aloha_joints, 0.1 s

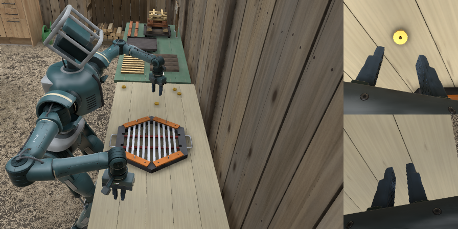R joints 98 88 -94 110 -88 93 -69, 365 -444 140, -1 0 -100, -100 -1 1, 18. L joints 77 85 -80 113 88 -87 85, 372 410 101, 1 -1 -100, 84 -55 1, 48. Torso joints 373. Base. Camera 584 -1095 1037, -6 81 -59, 99 12 7
[1.340, 1.484, -1.389, 1.976, 1.539, -1.520, 1.482, 0.44, 1.709, 1.535, -1.647, 1.917, -1.538, 1.631, -1.196, 0.16, 0.373, 0.000, 0.000, 0.000]

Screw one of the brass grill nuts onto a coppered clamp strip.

[1.334, 1.483, -1.393, 1.975, 1.534, -1.512, 1.483, 0.38, 1.709, 1.535, -1.647, 1.917, -1.538, 1.631, -1.196, 0.16, 0.373, 0.000, 0.000, 0.000]
